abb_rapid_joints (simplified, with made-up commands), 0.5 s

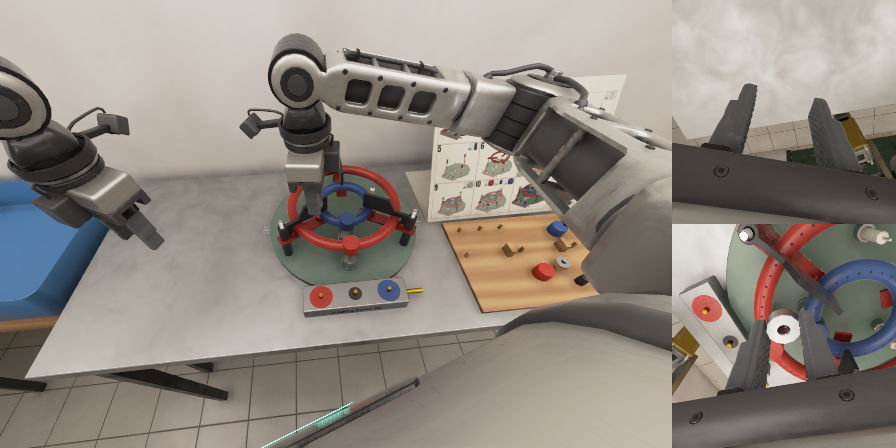R joints 77 33 -75 106 82 -102 7, 411 -110 1015, -2 -2 -100, 90 -43 0, 25. L joints 80 42 -74 107 85 -100 22, 428 164 1032, 1 0 -100, -66 -75 0, 45. Torso joints 474. Base. Head -22 52. Camera 110 -28 1340, 58 -23 -78, -37 -93 0
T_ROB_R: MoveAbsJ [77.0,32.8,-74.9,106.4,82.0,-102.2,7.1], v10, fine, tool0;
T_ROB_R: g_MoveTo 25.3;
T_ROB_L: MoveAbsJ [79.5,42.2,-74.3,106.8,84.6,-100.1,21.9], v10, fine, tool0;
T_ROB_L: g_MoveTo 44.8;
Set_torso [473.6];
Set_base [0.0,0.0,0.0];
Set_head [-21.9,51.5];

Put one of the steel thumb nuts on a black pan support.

T_ROB_R: MoveAbsJ [82.8,14.2,-83.9,88.5,83.5,-101.7,3.3], v200, fine, tool0;
T_ROB_R: g_MoveTo 19.4;
T_ROB_L: MoveAbsJ [79.4,42.2,-74.4,106.8,84.6,-100.1,21.9], v10, fine, tool0;
